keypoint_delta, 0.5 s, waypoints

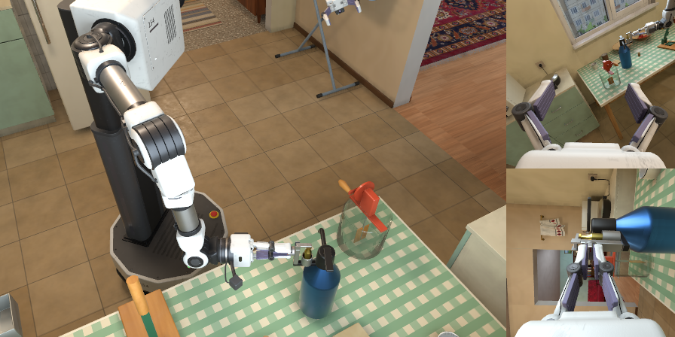R 81 916 616, 100 0 0, 0 100 -8, 7. L 310 697 1415, 11 7 -99, -91 40 -7, 96. Camera 1192, 0 71 70, 100 0 0

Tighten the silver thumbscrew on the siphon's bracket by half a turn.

R498500501500483499500517497 L501500499
